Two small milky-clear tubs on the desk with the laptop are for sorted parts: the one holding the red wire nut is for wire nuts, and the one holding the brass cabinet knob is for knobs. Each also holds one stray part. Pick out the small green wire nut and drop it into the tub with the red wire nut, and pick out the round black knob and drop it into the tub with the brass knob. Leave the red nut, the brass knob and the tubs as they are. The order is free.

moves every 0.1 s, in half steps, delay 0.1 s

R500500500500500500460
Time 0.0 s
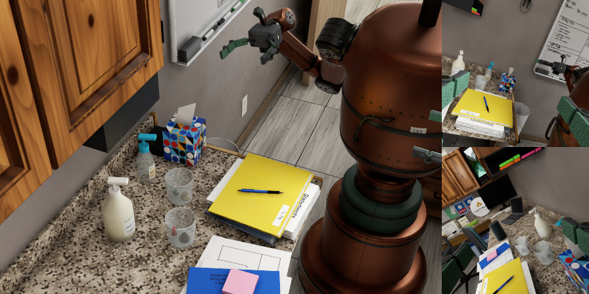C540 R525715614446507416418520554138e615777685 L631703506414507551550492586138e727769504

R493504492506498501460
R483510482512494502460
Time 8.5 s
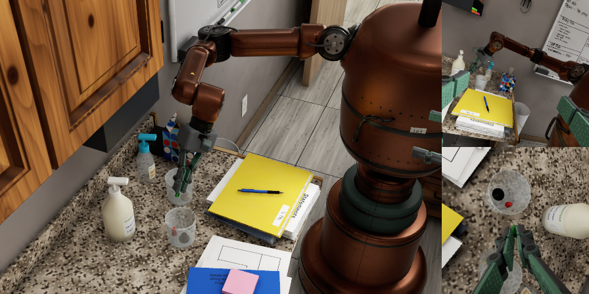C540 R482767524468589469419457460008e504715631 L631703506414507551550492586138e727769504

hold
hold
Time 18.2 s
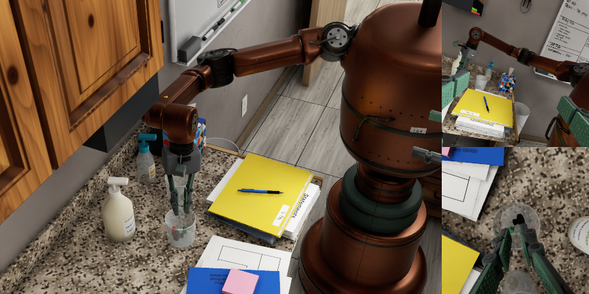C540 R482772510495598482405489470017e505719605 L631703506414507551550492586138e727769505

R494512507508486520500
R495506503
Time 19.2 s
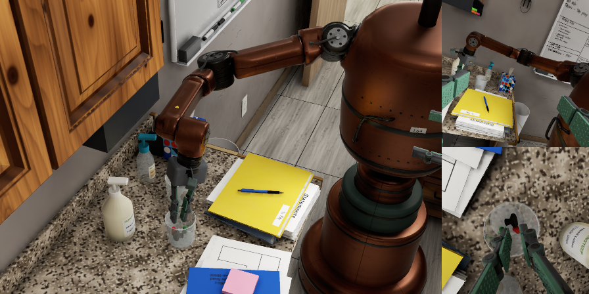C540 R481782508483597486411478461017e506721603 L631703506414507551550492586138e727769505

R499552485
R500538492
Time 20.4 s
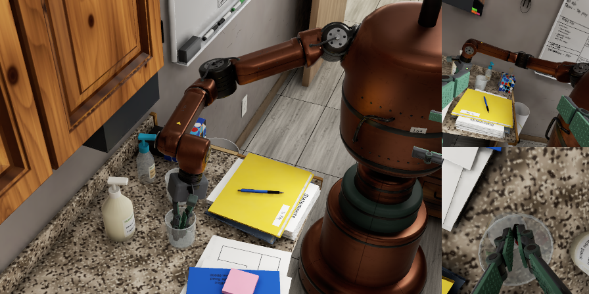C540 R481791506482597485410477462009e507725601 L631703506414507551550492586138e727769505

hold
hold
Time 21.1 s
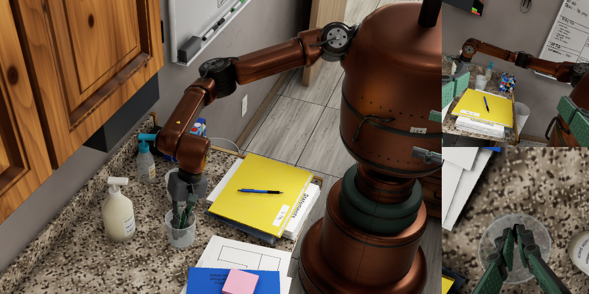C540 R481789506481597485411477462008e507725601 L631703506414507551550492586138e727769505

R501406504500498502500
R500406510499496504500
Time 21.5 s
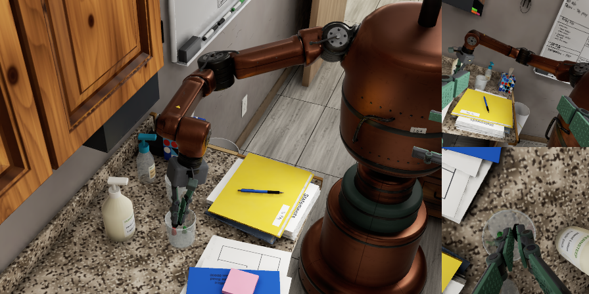C540 R481775506481597485411476461008e506718602 L631703506414507551550492586138e727769505

R493458584500488512500e485466593
R489476612499486514500e488462628
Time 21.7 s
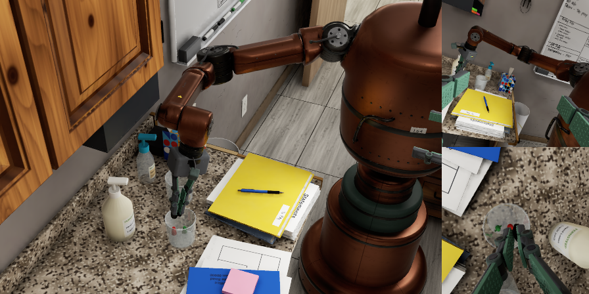C540 R480768511477596484413472458008e504713610 L631703506414507551550492586138e727769505

R487488632499486516500
R485494640499486516500
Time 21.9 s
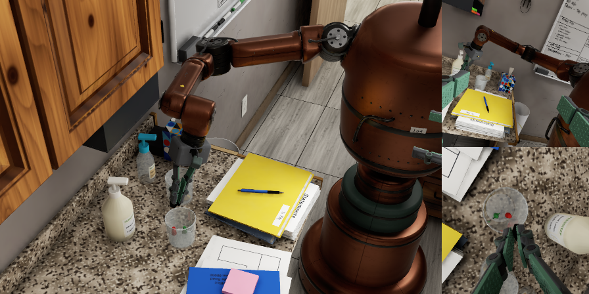C540 R480767518474595483416469456008e503712616 L631703506414507551550492586138e727769505

R487496640499486516500
R489498632499486516500
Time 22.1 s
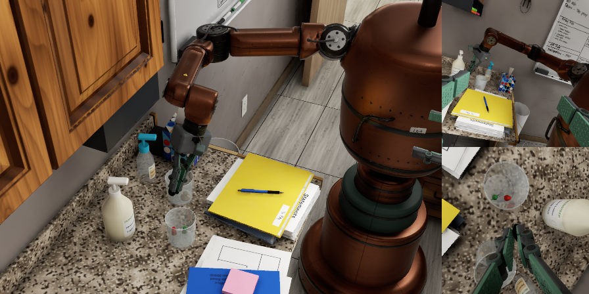C540 R478766532469593480420463452008e504702635 L631703506414507551550492586138e727769505

R492498609499488514500
R494498578500490510500
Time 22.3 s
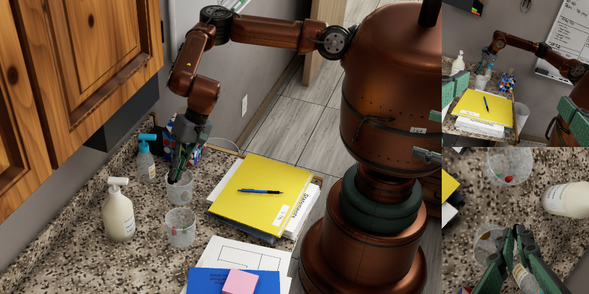C540 R477766544465591478424459449008e507691646 L631703506414507551550492586138e727769505

R497498544
hold
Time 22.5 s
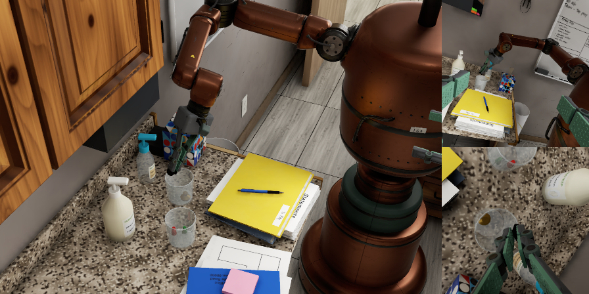C540 R477766550463590477427457447008e510683649 L631703506414507551550492586138e727769505

hold
hold
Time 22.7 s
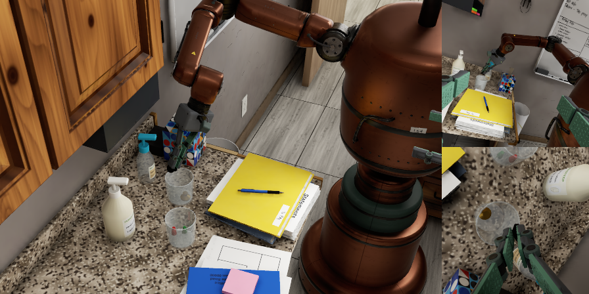C540 R476766551463590477427457447008e510681649 L631703506414507551550492586138e727769505

hold
hold
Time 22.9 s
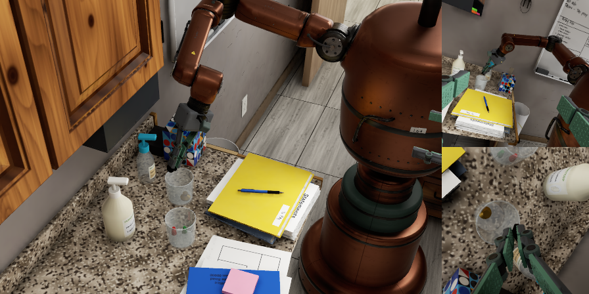C540 R476766551463590477427457447008e510681649 L631703506414507551550492586138e727769505

hold
R500500500503496495500
R500504498506492489500
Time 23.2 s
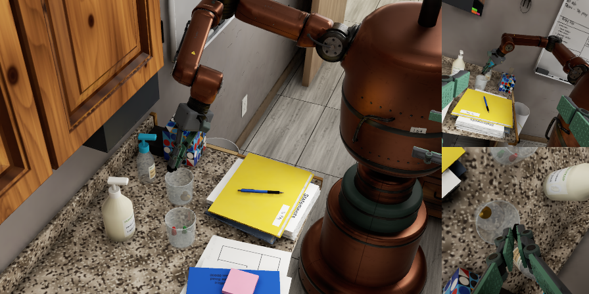C540 R476766551463590477427457446008e510682649 L631703506414507551550492586138e727769505

R501516496510486480500
R499530494514480472500
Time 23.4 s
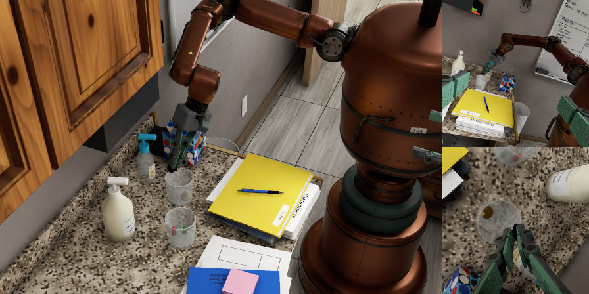C540 R476767551469593479427463443008e509684648 L631703506414507551550492586138e727768505

R501554494514480470500
R501572494512482474500
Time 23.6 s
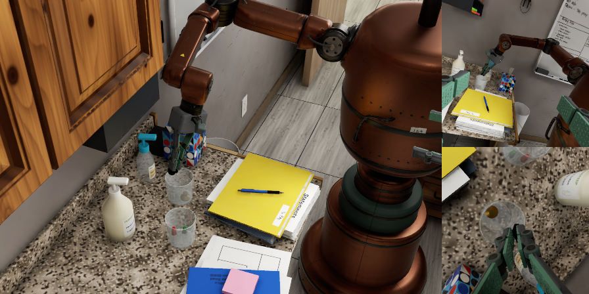C540 R476769551476595481428469438008e509687648 L631703506414507551550492586138e727768505

R503582496508488483500
R500580498
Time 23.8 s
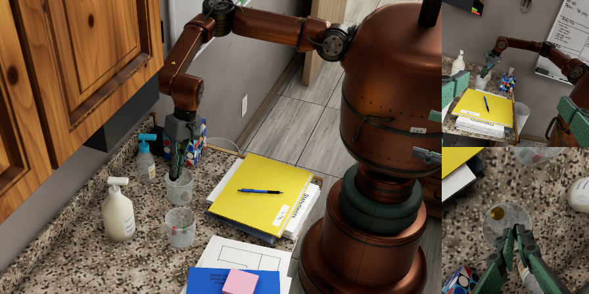C540 R476776550485597483429477434008e507695645 L631703506414507551550492586138e727768505

R500570500
R500558500
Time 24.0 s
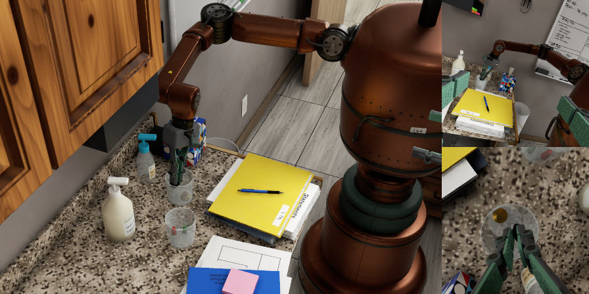C540 R476782550487598484430480432008e506701644 L631703506414507551550492586138e727768505

R500542502
R502530502
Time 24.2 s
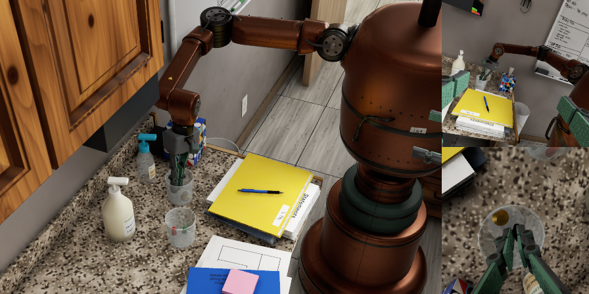C540 R476787550487598484430480432008e506704643 L631703506414507551550492586138e727768505

hold
R502506500
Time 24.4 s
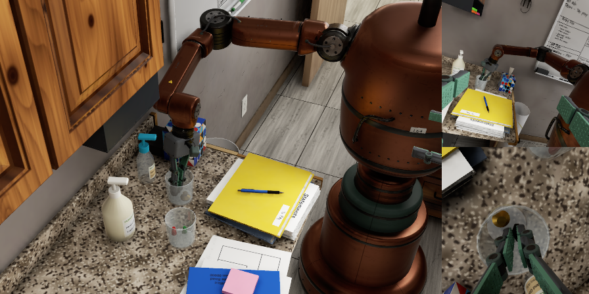C540 R476790550487598484430479432008e506705643 L631703506414507551550492586138e727768505

hold
hold
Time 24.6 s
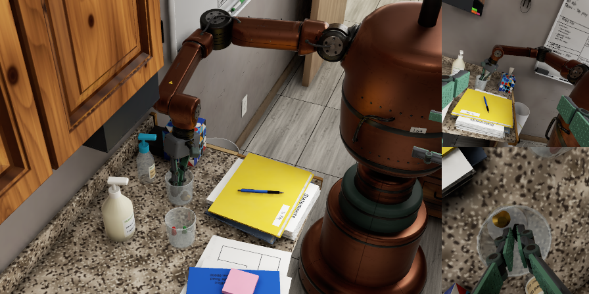C540 R476790550487598484430479432008e506706643 L631703506414507551550492586138e727768505

R500500500500500500510
R500500500500500500506
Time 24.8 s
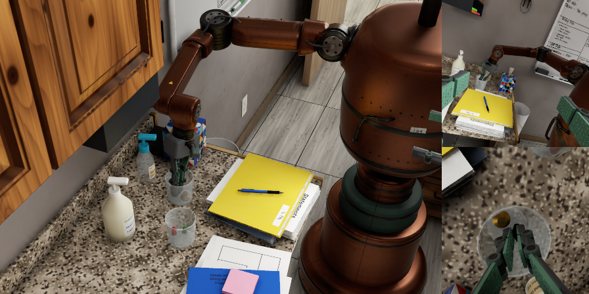C540 R476790550487598484430479432008e506706643 L631703506414507551550492586138e727768505

hold
hold
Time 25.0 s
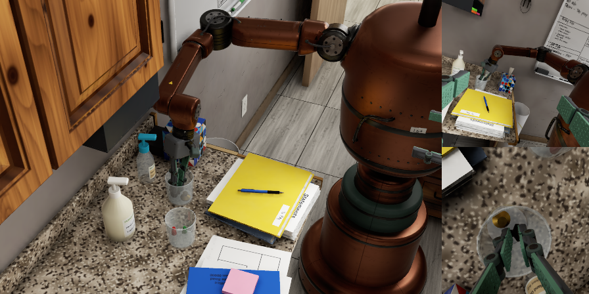C540 R476790550487598484430479432015e506706643 L631703506414507551550492586138e727768505

R500492500
R500480500
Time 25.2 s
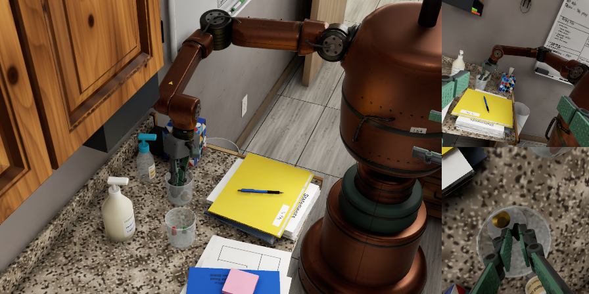C540 R476790550487598484430479432015e506706643 L631703506414507551550492586138e727768505

R500460500
R500438500
